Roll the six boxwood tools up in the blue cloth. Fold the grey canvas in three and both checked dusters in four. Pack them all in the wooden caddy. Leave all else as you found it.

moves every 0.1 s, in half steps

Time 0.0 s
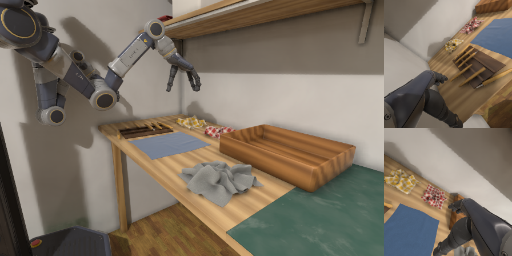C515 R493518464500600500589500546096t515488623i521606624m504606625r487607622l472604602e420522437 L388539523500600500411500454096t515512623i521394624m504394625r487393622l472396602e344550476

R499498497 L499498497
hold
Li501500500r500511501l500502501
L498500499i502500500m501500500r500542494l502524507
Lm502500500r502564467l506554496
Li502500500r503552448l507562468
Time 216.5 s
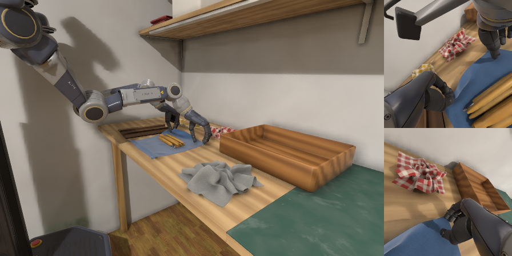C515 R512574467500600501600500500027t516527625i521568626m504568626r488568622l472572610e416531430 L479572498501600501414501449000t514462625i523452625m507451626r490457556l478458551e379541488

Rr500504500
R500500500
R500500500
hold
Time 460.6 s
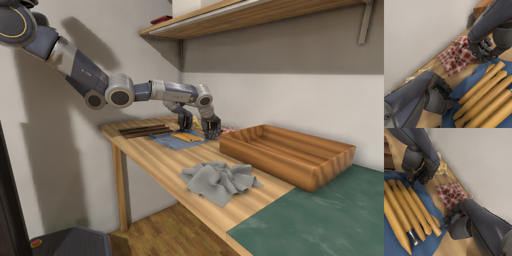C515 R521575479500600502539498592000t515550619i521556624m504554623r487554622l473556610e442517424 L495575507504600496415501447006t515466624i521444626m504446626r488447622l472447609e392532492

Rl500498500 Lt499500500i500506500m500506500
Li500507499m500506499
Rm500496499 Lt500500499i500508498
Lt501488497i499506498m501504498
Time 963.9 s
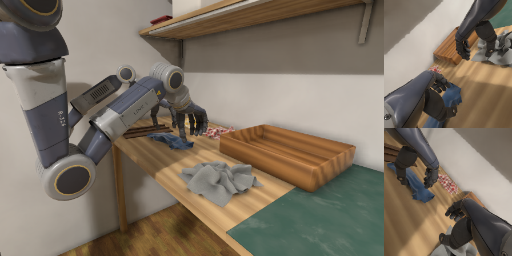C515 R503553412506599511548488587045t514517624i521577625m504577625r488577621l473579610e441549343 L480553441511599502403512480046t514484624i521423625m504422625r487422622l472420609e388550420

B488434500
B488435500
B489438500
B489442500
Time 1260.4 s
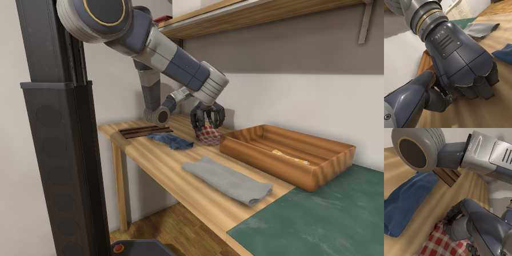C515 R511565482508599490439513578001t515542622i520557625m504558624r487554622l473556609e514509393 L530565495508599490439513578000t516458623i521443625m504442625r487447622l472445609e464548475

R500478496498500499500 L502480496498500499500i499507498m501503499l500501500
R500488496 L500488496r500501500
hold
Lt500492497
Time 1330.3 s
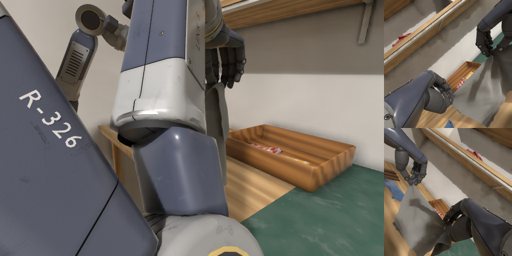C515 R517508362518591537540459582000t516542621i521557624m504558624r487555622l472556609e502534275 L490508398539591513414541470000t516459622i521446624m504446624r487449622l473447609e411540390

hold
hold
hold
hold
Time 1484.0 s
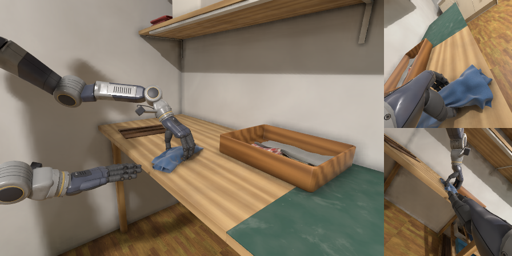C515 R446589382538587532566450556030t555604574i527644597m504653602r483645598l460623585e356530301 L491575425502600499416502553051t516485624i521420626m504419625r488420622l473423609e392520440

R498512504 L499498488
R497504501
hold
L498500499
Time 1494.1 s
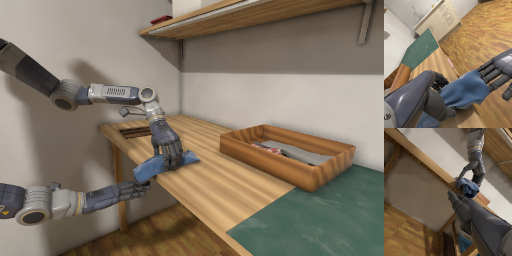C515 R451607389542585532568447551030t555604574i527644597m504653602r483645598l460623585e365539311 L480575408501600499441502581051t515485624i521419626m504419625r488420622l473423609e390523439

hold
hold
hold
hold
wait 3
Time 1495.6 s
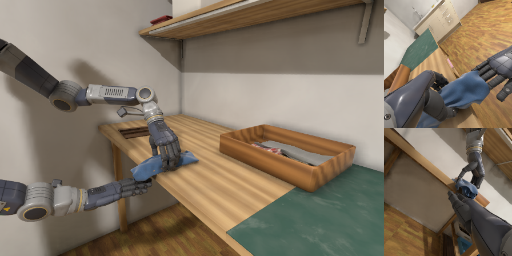C515 R452604389542585532568447551030t555604574i527644597m504653602r483645598l460623585e364539311 L478575407501600499441502581051t515485624i521419626m504419625r488420622l473423609e389524439

Lt500490499
R501492498 Lt500492499i500504499m500502500r500501500l500499500
R501486498 Lt500498500i500502500m500501500r500499500l500496500
R500484500499500502500 Lt500503500i500499500m501500500r500498500l500494500
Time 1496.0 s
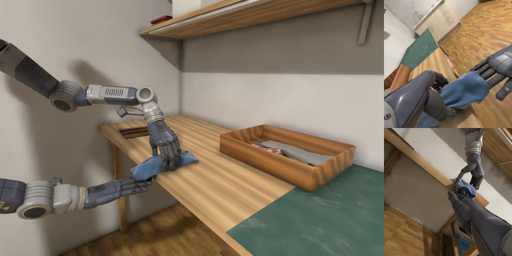C515 R452602389542585532568447551030t555604574i527644597m504653602r483645598l460623585e364539310 L478575407501600499441502581052t515485624i521419625m504418625r488420622l473420609e389524439

R500482500 Lt500503500r500498500l500495500
R500482500 Lt500503500i500499500r500498500l500497500
R498484499497500501500 Ll500498500
R498484499 Lt500502500l500499500
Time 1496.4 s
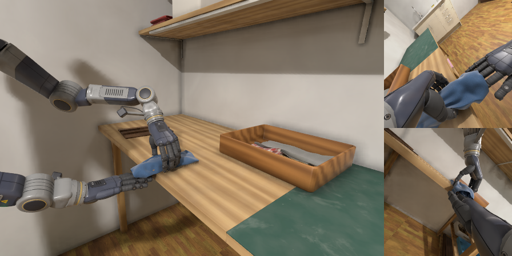C515 R452599389541586531568449552030t555604574i527644597m504653602r483645598l460623585e362537311 L478575407501600499441502581055t515488624i521418625m504418625r488418622l472416609e389524439

R500486500 L498500499
R500488500
R498488499 Lt499501500
R498488499
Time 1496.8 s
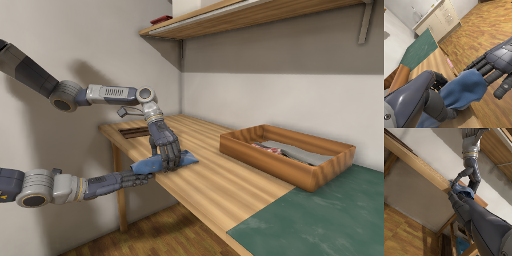C515 R453596389541586531568449552030t555604574i527644597m504653602r483645598l460623585e361536312 L478575406501600499441501581056t515489624i521418625m505418625r488418622l472416609e389524439

R496492498e502500492
R496494500
R499494502m500501499
R498496499 Lt500499500
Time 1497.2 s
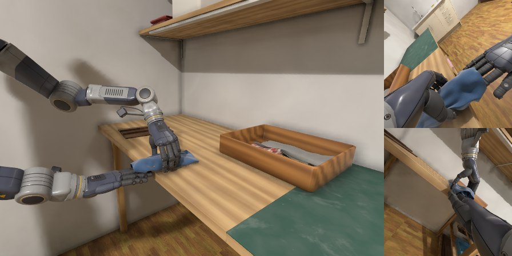C515 R452595389541586531568449552030t555604574i527644597m504653602r483645598l460623585e361536311 L478575407501600499441502581056t515489624i521418625m505418625r488418622l472416609e389524439

hold
hold
R500496500 L498500499498500504500
L500498500494500508500
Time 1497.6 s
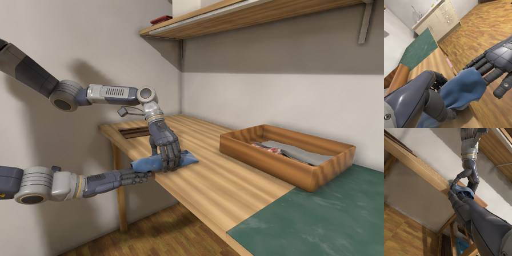C515 R452595389541586531568449552030t555604574i527644597m504653602r483645598l460623585e360536311 L478575407500600499441501581056t514489624i521418625m505418625r488418622l472416609e389524439

R500494500 L500498500490502511500
R499494497 L502498501490502511500t501499500
R499494497 L500498500493500510500
L499498502494498508500m499499500
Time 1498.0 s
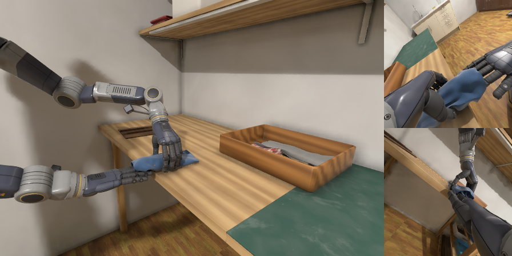C515 R453594389541586531568449552030t555604574i527644597m504653602r483645598l460623585e360536311 L479575407491599492441501581055t515488624i521418625m505419625r488418622l472416609e394520437

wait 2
L497498501
Lm500499501
hold
Lt500498500i500501500r500505500l500505500
Lt500494500i500503500m500501500r500506500l500506500
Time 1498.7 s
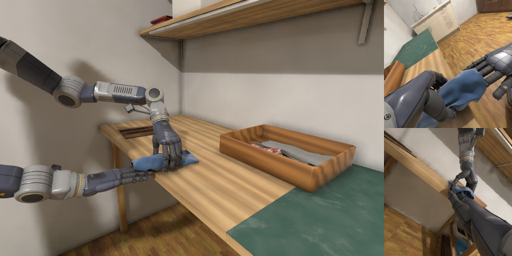C515 R453594389541586531568449552030t555604574i527644597m504653602r483645598l460623585e360536311 L478575407490599490441502581055t515488624i521418625m504418626r488418622l472417609e394520437

Lt500489499i500506499m500503499
Lt500489499m500504499
Lt500491499i500505500m500504500r500504500l500503500
Rm500500501 Lt501493499i500505500m500504500r500505500l500504500
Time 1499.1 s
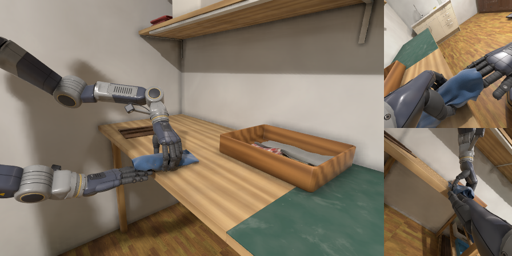C515 R453594389541586531568449552030t555604574i527644597m504654601r483645598l460623585e360536311 L478575407490599491441502581042t515479624i521423625m504421625r488423622l472422609e394520437

Lt500494499i500505500m500504500r500505500l500504500
R496500500m500499501 Lt500494499i500505499m500504499r500505500l500504500
Rm500501499 Lt500495500i500504500m500504500r500504500l500504500
Rm500502497 Lt500495500i500504500m500503500r500504500
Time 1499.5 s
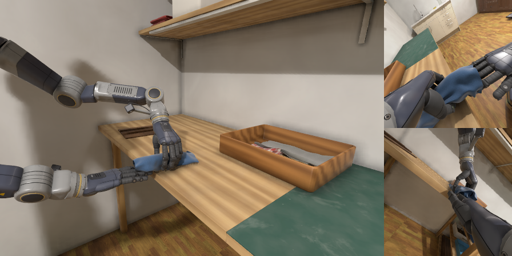C515 R453594389541586531568448552029t555604574i527644597m504652604r483645598l460623585e360536311 L479575407490599491441502581032t515474623i521428625m504426624r487429622l472427609e394520437

Rm500502498 Li500504500m500503500l500503500
Rm500502497 Lt500495499i500504500m500504500r500504499l500503500
Lt500495499i500504500l500503500
Rm500501498 Lt500495499i500504499m500503500r500504500l500503500
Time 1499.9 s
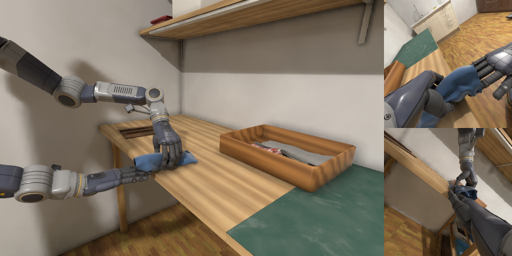C515 R453594389541586531568448552030t555604574i527644597m504654601r483645598l460623585e360536311 L479575407490599491441502581024t516470623i521432625m504430625r487432621l472430609e394520437

Rm500499500 Lm500502500r500503500l501503500
Rm500499501 Lt500499500i500502500r500503500l501503500
Lt500501500i500500501
Lt500502501l500502500
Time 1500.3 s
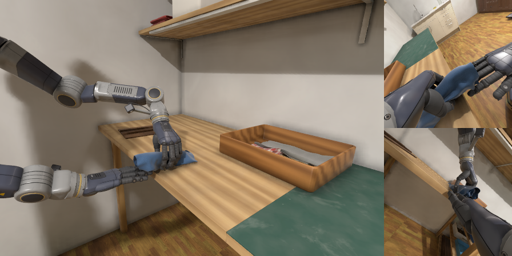C515 R453594389541586531568448552030t555604574i527644597m504653602r483645598l460623585e360536311 L479575407490599491441502581022t516470623i521433625m504432625r487436622l473433609e394520437

Lr500502500
Lt500501501
Ll500502500
Lm500501501r500501500
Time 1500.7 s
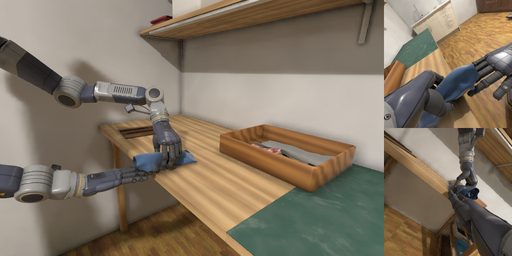C515 R453594389541586531568449552030t555604574i527644597m504653602r483645598l460623585e360536311 L479575407490599491441502581024t516472624i521433625m504432625r487437622l472435609e394520437

L497496501r500501500
hold
Li500501500m500501500r500502500l500501500
hold
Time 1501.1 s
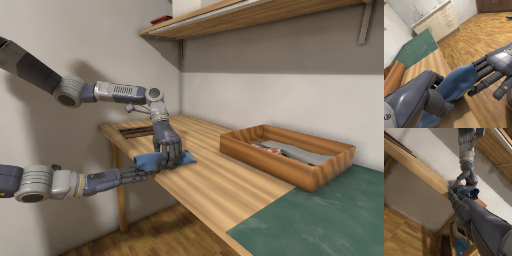C515 R453594389541586531568449552030t555604574i527644597m504653602r483645598l460623585e360536311 L479575407490599491441502581024t516473624i521433625m504433626r487438622l472436609e394520437

hold
Ll500501500
hold
hold
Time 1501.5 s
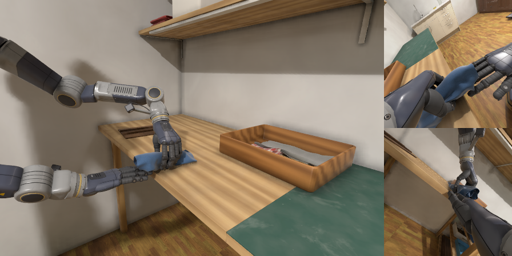C515 R453594389541586531568449552030t555604574i527644597m504653602r483645598l460623585e360536311 L479575407490599491441502581024t516473624i521434625m504433626r487439622l472437609e395520437

hold
hold
hold
hold
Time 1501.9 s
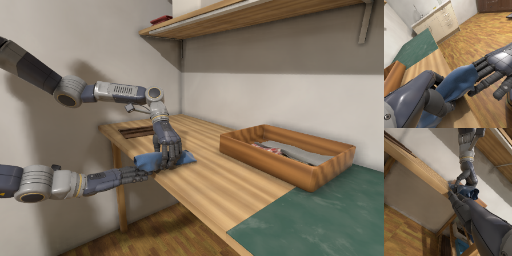C515 R453594389541586531568449552030t555604574i527644597m504653602r483645598l460623585e360536311 L479575407490599491441502581024t516473624i521434625m504433626r487439622l472437609e395520437

hold
hold
hold
hold
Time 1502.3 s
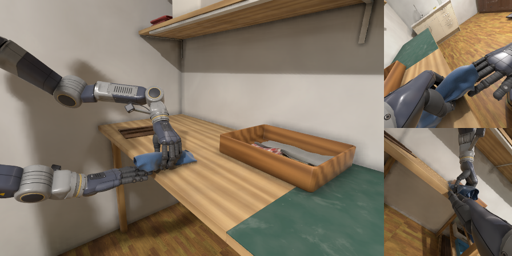C515 R453594389541586531568449552030t555604574i527644597m504653602r483645598l460623585e360536311 L479575407490599491441502581024t516472624i521434625m504433626r487439622l472437609e395520437

hold
hold
hold
Rm500501499
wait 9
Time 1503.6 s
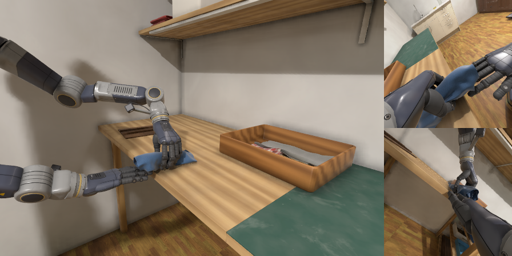C515 R453594389541586531568449552030t555604574i527644597m504654602r483645598l460623585e360536311 L479575407490599491441502581024t516472624i521434626m504433626r487439622l472437609e395520437

hold
Rm500500501
hold
hold
Rm500500499
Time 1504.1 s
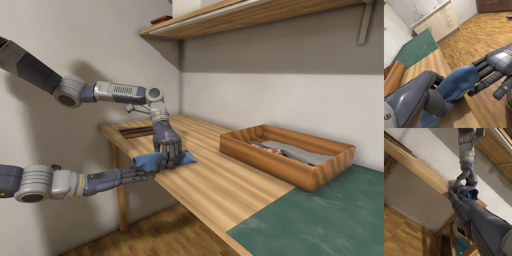C515 R453594389541586531568449552030t555604574i527644597m504653602r483645598l460623585e360536311 L479575407490599491441502581024t516473624i521434626m504433626r487439622l472437609e395520437

Rm500501498
Rm500500499
hold
hold
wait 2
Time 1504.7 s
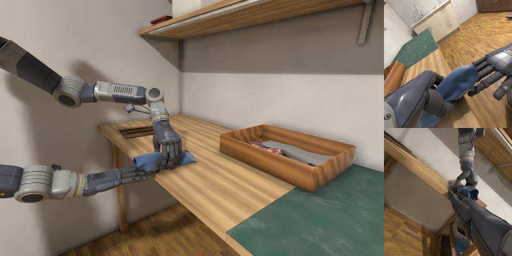C515 R453594389541586531568449552030t555604574i527644597m504653602r483645598l460623585e360536311 L479575407490599491441502581024t516473624i521434626m504433626r487439622l472437609e395520437

hold
Rm500501499
hold
hold
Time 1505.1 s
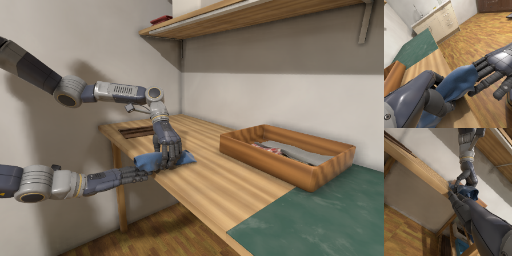C515 R453594389541586531568449552030t555604574i527644597m504653602r483645598l460623585e360536311 L479575407490599491441502581024t516473624i521434626m504433626r487439622l472437609e395520437

hold
Rm500501500
hold
hold
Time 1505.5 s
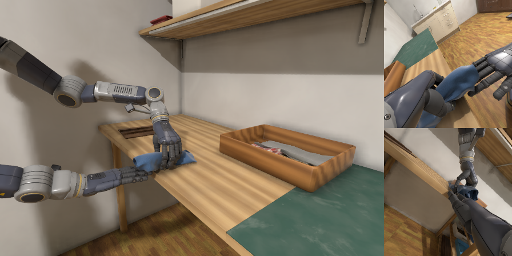C515 R453594389541586531568449552030t555604574i527644597m504654602r483645598l460623585e360536311 L479575407490599491441502581024t516473624i521434626m504433626r487439622l472437609e395520437

hold
Rm500499500
hold
hold
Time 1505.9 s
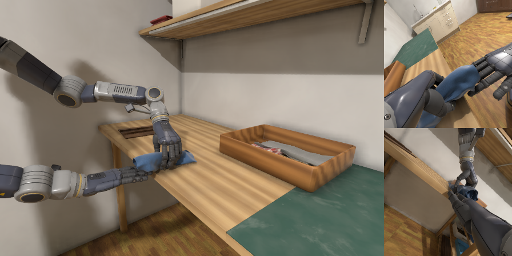C515 R453594389541586531568449552029t555604574i527644597m504651605r483645598l460623585e360536311 L479575407490599491441502581024t516473624i521434626m504433626r487439622l472437609e394520437

Rm500499500
Rm500499500
Rm500503495
Lt500497500i500502500m500501500
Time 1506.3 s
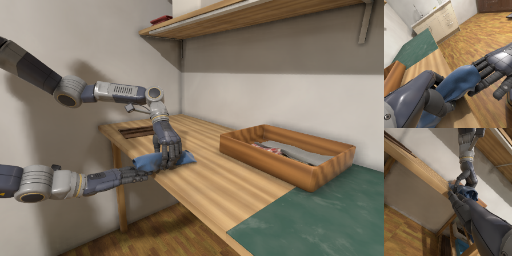C515 R453594389541586531568448552028t555604574i527644597m504649608r483645598l460623585e360536311 L479575407490599491441502581024t516473624i521434626m504433626r487439622l472437609e394520437

Lt500493498i500504499m500502499
Lt500488497i500506498m500503499
Li500506498m500503499r500501500l501501500
Rm500499500
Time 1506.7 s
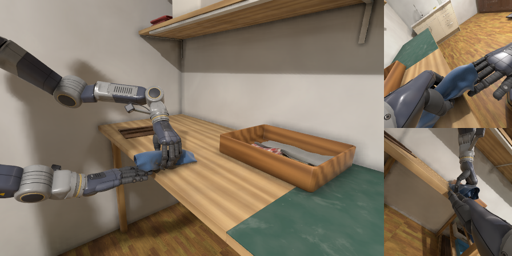C515 R453594389541586531568448552028t555604574i527644597m504650606r483645598l460623585e360536311 L479575407490599491441502581013t516465623i521437625m504437625r487439622l472437609e394520437

Rm500503496
hold
Li500503500m500501500r500501500
Ll500501500
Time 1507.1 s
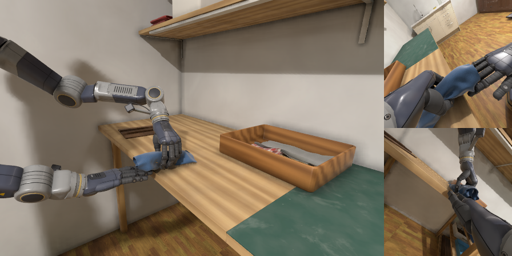C515 R453594389541586531568448552028t555604574i527644597m504650607r483645598l460623585e360536311 L479575407490599491441502581011t516464622i521438625m504437624r487440622l473438609e394520437

Lt500496499
Li500503499m500501500r500502500l500502500
hold
Lt500496499i500504499m500501500
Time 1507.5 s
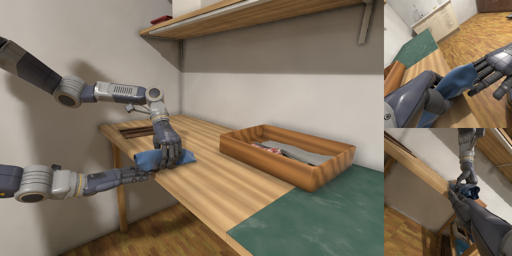C515 R453594389541586531568448552028t555604574i527644597m504650606r483645598l460623585e360536311 L479575407490599491441502581010t516464623i521439625m504438624r487441622l472439610e394520437

hold
hold
Lt500495499
Lm500501500
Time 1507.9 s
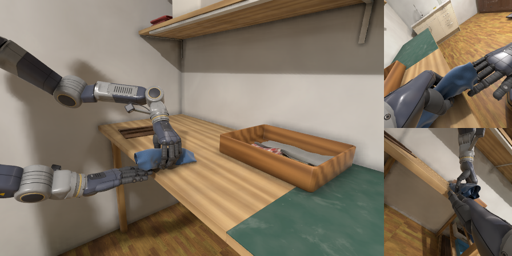C515 R453594389541586531568448552028t555604574i527644597m504650606r483645598l460623585e360536311 L479575407490599491441502581009t516463623i521440625m504439624r487441622l472439610e394520437

Ll500501500
Lr500502499
Lt500496499i499503499m500501500l500502500
hold
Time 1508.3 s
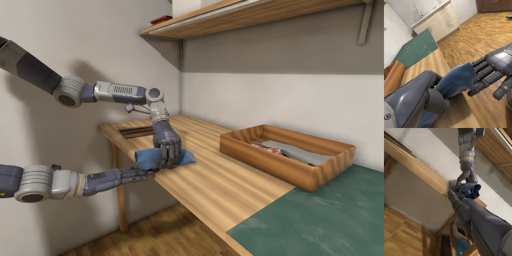C515 R453594389541586531568448552028t555604574i527644597m504650606r483645598l460623585e360536311 L479575407490599490441502581007t516462623i521440624m504440624r487442622l472441610e394520437

Lt500496499
hold
Li500503500
hold
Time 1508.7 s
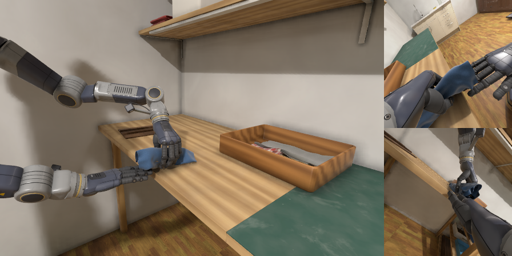C515 R453594389541586531568448552028t555604574i527644597m504650606r483645598l460623585e360536311 L479575407490599490441502581007t516462623i520440625m504440624r487442622l472441610e395520437

Lt500495499
Li500504499m500501500r500502500
Ll500501500
Li500504499
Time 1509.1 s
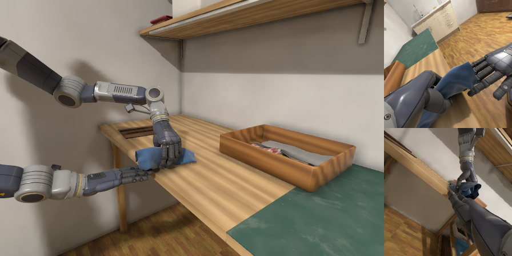C515 R453594389541586531568448552028t555604574i527644597m504650606r483645598l460623585e360536311 L479575407490599490441502581006t516462623i521441625m504441624r487443622l472441610e395520437

Lm500501500l500502499
Lr500502500
Lt500496499
hold
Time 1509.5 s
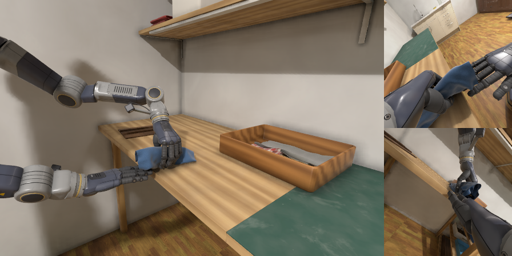C515 R453594389541586531568448552028t555604574i527644597m504650606r483645598l460623585e360536311 L479575407490599490441502581005t516462623i521441625m504442624r487444622l472442609e395520437

hold
L496496500501500498500t500493498i500505499m500501500
L496496500502500496500t500492498
L497494501502500496500
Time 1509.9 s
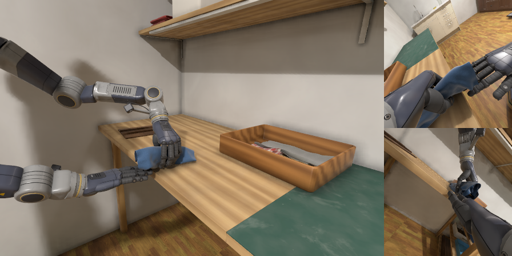C515 R453594389541586531568448552028t555604574i527644597m504650606r483645598l460623585e360536311 L479575407491599491441502581005t516462623i521441625m504443624r487444622l472442609e394520437

L497494501504500495500r501502499l501502500
L496494500505500494500t500491497i500506498
L496494500505500494500m500501499
L497492501503500493500
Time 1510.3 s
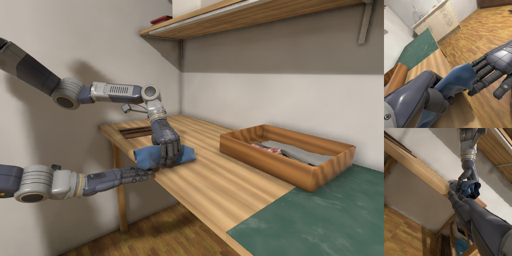C515 R453594389541586531568448552028t555604574i527644597m504650606r483645598l460623585e360536311 L479574407495600495441501581003t516460623i521443625m504443624r488445622l472443609e392522438

L497492501503500493500m500501500
L497490501506500492500
L497490501506500492500
L497490501506500492500
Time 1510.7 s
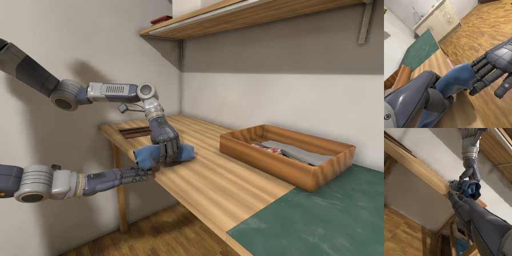C515 R453594389541586531568448552028t555604574i527644597m504650606r483645598l460623585e360536311 L479572407501600499441502581001t516460623i521443624m504444624r488446621l472443609e390523439

L497492501505500494500
Lt500494498l500501500
L497496501501500498500
hold
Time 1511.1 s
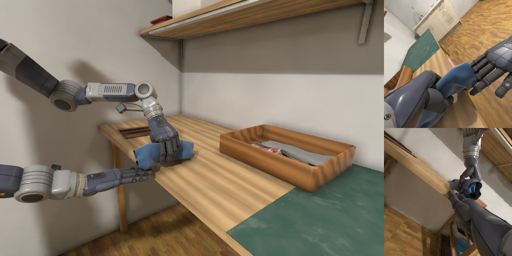C515 R453594389541586531568448552028t555604574i527644597m504650606r483645598l460623585e360536311 L479571407503600501441501581001t516460623i521443624m504444624r488446621l472444609e388524440

hold
hold
Lt500495498
Li500503499
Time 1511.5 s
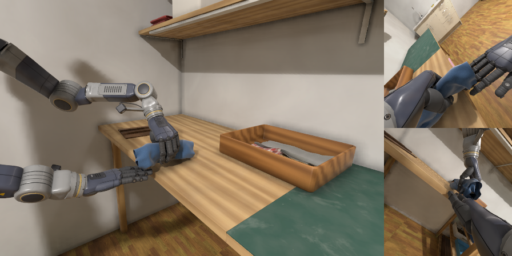C515 R453594389541586531568448552028t555604574i527644597m504650606r483645598l460623585e360536311 L479571407503600501441501581001t516460623i521443624m504444624r488446621l472444609e388524440

hold
hold
Rm500499500 Lt500494498i499504499
Rm500503496
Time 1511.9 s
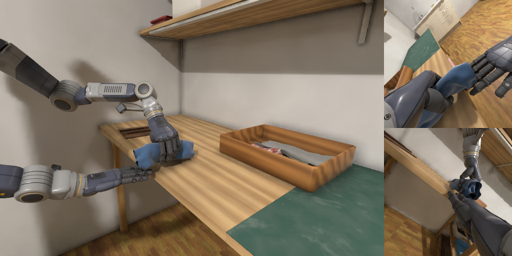C515 R453594389541586531568448552027t555604574i527644597m504648608r483645598l460623585e360536311 L479571407503600501441501581001t516460623i521443625m504444624r488446621l472444609e388524440

Rm500504495
Li500504499
hold
hold
